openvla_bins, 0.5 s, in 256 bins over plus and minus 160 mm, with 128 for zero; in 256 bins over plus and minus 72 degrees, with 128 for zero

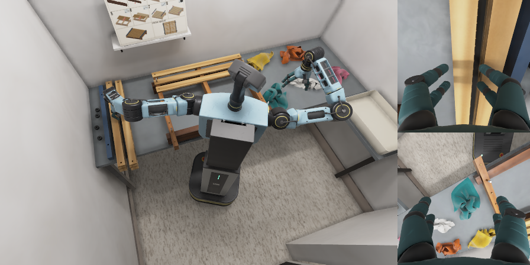R 568 -282 1216, -2 47 88, -98 -16 7, 112, tips 19 -66 131, 19 66 131, -19 66 131, -19 -66 131. L -509 -117 1379, -1 48 88, -95 27 -16, 53, tips 18 34 131, 19 -34 131, -19 -34 131, -19 34 131. Base. Camera 1245, 2 -47 -88

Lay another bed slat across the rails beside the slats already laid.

128 128 128 128 128 128 255 128 128 128 128 128 128 128 128 128 128 128 128 129 128 129 128 128 128 121 128 128 128 128 128 128 128 128 128 128 128 128 128 128 128
